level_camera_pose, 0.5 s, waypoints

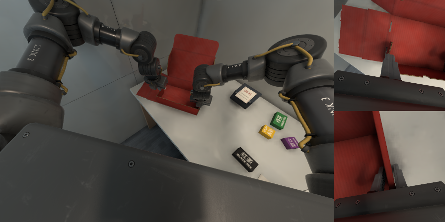R 210 578 400, 25 91 32, 92 -13 -37, 21. L -42 495 450, 14 94 30, 92 -1 -40, 0. Base. Camera 604, 0 86 51, 100 0 0
R552644350525591532592487463021 L490624363514594530592499460000 B500500500

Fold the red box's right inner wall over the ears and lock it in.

R553644351529589536591485462013
